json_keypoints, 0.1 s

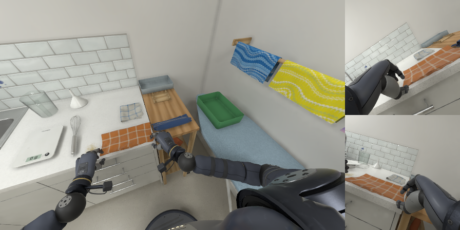R 477 -47 953, 54 46 -71, 80 0 61, 10, tips 15 29 124, 15 65 125, 7 43 74, -10 41 66, -21 39 60. L 481 195 951, 60 -15 -79, -79 1 -61, 10, tips 15 -29 124, 15 -65 125, 6 -43 74, -10 -40 66, -21 -39 59. Base. Head -20 46. Camera 125 -28 1493, 66 -24 -72, -34 -94 0
{"right": {"points": [413.0, -102.2, 1038.2, 465.4, -47.3, 944.1, 489.3, -47.2, 962.3], "thumb": [14.8, 29.2, 124.1], "index": [15.2, 65.1, 125.3], "middle": [6.5, 43.4, 74.5], "ring": [-9.6, 40.6, 66.1], "little": [-20.9, 38.7, 59.9]}, "left": {"points": [409.0, 212.6, 1045.2, 469.3, 195.0, 941.8, 492.9, 194.6, 960.0], "thumb": [15.0, -29.2, 124.0], "index": [15.0, -64.5, 125.2], "middle": [6.4, -43.4, 74.2], "ring": [-9.8, -39.9, 65.8], "little": [-21.5, -38.8, 59.4]}, "base": [0.0, 0.0, 0.000], "head": [-0.350, 0.797]}

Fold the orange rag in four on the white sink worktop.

{"right": {"points": [416.5, -97.6, 1060.1, 462.2, -47.9, 959.7, 487.2, -46.3, 976.5], "thumb": [14.6, 29.3, 124.1], "index": [15.5, 65.0, 125.1], "middle": [6.5, 43.6, 74.8], "little": [-20.7, 38.7, 59.9]}, "left": {"points": [412.0, 212.8, 1064.4, 464.8, 195.7, 956.9, 489.4, 194.1, 973.3], "thumb": [14.9, -29.3, 123.9], "index": [14.9, -64.3, 125.2], "middle": [6.3, -43.4, 74.3], "ring": [-9.9, -39.8, 65.8], "little": [-20.6, -39.2, 59.4]}}
